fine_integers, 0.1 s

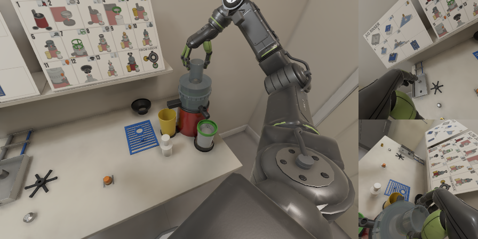R 457 -453 345, 0 0 -100, 58 81 0, 49, tips 15 13 124, 22 77 125, 4 77 125, -13 71 121, -28 73 109. L 414 193 423, 0 0 -100, -100 1 0, 96, tips 15 12 123, 21 -106 124, 4 -106 125, -13 -107 122, -28 -104 102. Base. Head -40 46. Camera 85 -54 606, 53 -45 -72, -64 -77 0
45747,-45277,34533,-9601,-29887,48,4897,1468,1289,12422,2160,7708,12527,372,7664,12546,-1265,7052,12141,-2806,7277,10940,41407,19282,42299,-22150,22263,27,9600,1505,1198,12309,2109,-10566,12424,400,-10620,12530,-1253,-10688,12155,-2814,-10438,10222,0,0,0,-6979,7981

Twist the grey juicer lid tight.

45765,-45179,34522,-15333,-27382,13,3405,1625,3117,12148,2101,6621,12357,409,7002,12416,-1267,7046,12144,-2799,7261,10939,41378,19290,42314,-22154,22265,10,9600,1505,1197,12309,2109,-10566,12424,400,-10620,12530,-1253,-10688,12155,-2814,-10438,10222,2,7,2,-6975,7976
